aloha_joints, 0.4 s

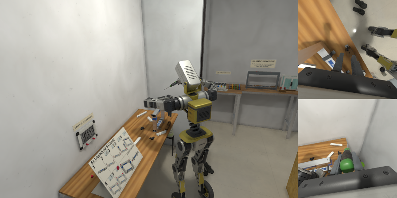R joints 82 46 -58 108 -111 67 15, 552 -113 410, 67 47 -57, 64 -75 14, 28. L joints 76 19 -93 96 -103 85 -11, 409 26 110, 0 0 -100, -100 -3 0, 24. Torso joints 467. Base. Camera -1148 864 1061, 86 -33 -39, -38 -92 -6
[1.331, 0.335, -1.616, 1.672, -1.806, 1.475, -0.188, 0.22, 1.424, 0.797, -1.005, 1.878, -1.934, 1.163, 0.264, 0.26, 0.467, 0.000, 0.000, 0.000]

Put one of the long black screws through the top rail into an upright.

[1.305, 0.326, -1.636, 1.650, -1.834, 1.447, -0.203, 0.22, 1.423, 0.798, -1.005, 1.879, -1.935, 1.162, 0.265, 0.00, 0.467, 0.000, 0.000, 0.000]
